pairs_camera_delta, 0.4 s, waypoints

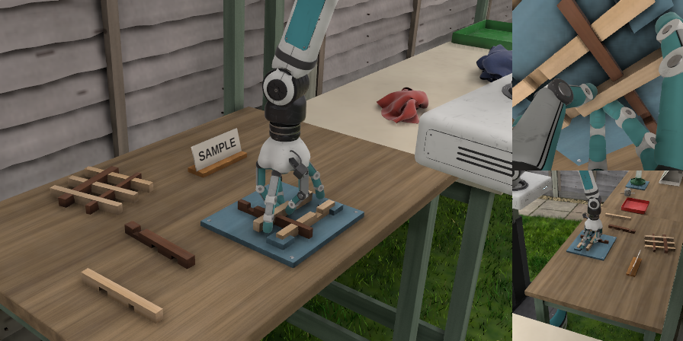R 55 70 1248, 0 91 41, -78 -26 57, 12, tips 0 -15 147, 89 -29 145, 8 11 146, -8 11 146, -89 -29 145. Base. Camera 1489, 2 -91 -42

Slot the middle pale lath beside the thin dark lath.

position x=+0 y=+4 z=+2 grip=-11 thumb thumb_x=+0 thumb_y=+24 thumb_z=-16 index index_x=+0 index_y=+0 index_z=+0 middle middle_x=-1 middle_y=-18 middle_z=-10 ring ring_x=+1 ring_y=-17 ring_z=-9 little little_x=+0 little_y=+0 little_z=+0 | base forward=+0 left=+0 turn_left=+0.0
